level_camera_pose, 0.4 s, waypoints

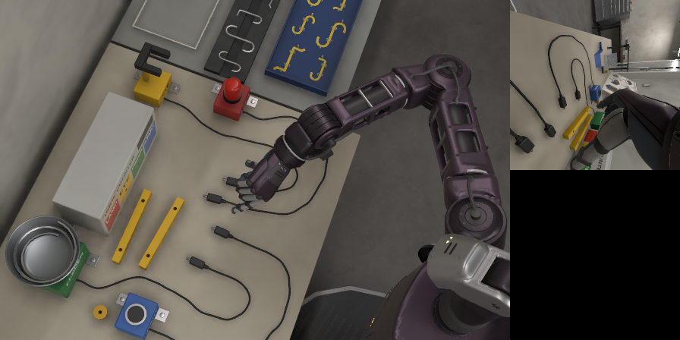R 66 1246 448, -63 76 17, -26 0 -97, 60, tips 13 -11 103, 13 88 104, 5 37 62, -9 34 56, -18 32 50. Base. Camera 1373, 7 93 36, 100 -7 0
R517811362437576517474500403060t500500500i500500500m500500500r500500500l500500500 B500500500

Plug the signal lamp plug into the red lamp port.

R513818363437576517474500403041t500514501i500486501
